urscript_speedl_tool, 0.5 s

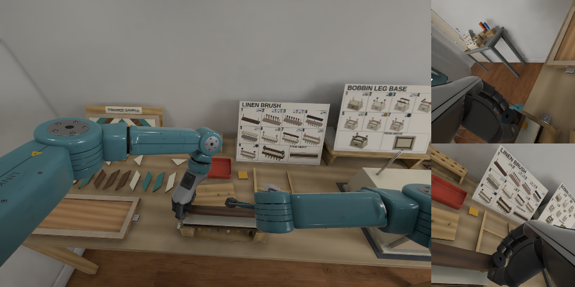R 147 503 249, -1 100 0, 52 0 86, 32, tips 16 23 125, 22 70 126, 4 70 125. L -88 500 262, 0 100 0, 48 0 88, 31, tips 16 -24 125, 21 -70 126, 4 -69 125. Base. Camera 1425, 0 67 74, 100 0 0

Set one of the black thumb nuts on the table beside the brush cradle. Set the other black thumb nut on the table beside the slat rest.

speedl(in_tool([0.000, 0.000, 0.000, 0.00, 0.01, -0.36]), a=5) # right
rq_move(235) # right
set_thumb([-0.002, 0.014, 0.000]) # right
set_index([0.000, -0.012, 0.000]) # right
set_middle([0.000, -0.010, 0.000]) # right
speedl(in_tool([0.000, 0.000, 0.002, 0.00, 0.00, -0.36]), a=5) # left
rq_move(234) # left
set_thumb([-0.002, -0.009, 0.000]) # left
set_index([0.000, 0.016, 0.000]) # left
set_middle([0.000, 0.014, 0.002]) # left
set_base([0.000, 0.000, 0.000])
